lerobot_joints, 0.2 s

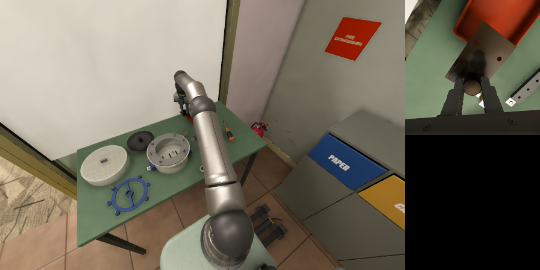R joints 20 66 17 38 -16 78 38, 736 -185 121, 0 0 -100, -73 -68 0, 24. Torso joints 511. Base. Camera 1 109 723, 59 -34 -73, -50 -86 0
{"j1.pos": 20.2, "j2.pos": 65.7, "j3.pos": 17.0, "j4.pos": 38.0, "j5.pos": -16.1, "j6.pos": 77.7, "j7.pos": 37.7, "grip.pos": 22, "t1.pos": 511.4, "forward.pos": 0.0, "left.pos": 0.0, "turn_left.pos": 0.0}

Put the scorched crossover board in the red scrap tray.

{"j1.pos": 20.1, "j2.pos": 65.7, "j3.pos": 17.0, "j4.pos": 38.0, "j5.pos": -16.1, "j6.pos": 77.6, "j7.pos": 37.7, "grip.pos": 0, "t1.pos": 511.4, "forward.pos": 0.0, "left.pos": -43.4, "turn_left.pos": 0.0}
